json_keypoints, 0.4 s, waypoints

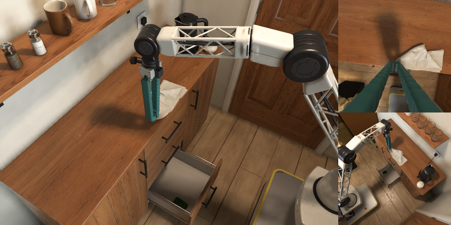R 981 257 832, -1 -1 -100, 0 -100 1, 1. Camera 513 942 1822, 31 -57 -76, -86 -51 3
{"arm": {"points": [981.3, 258.4, 951.6, 980.6, 267.7, 831.5, 980.6, 246.4, 831.8]}}

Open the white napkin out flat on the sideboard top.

{"arm": {"points": [977.9, 304.0, 908.9, 978.3, 313.6, 788.8, 978.3, 293.6, 788.9]}}
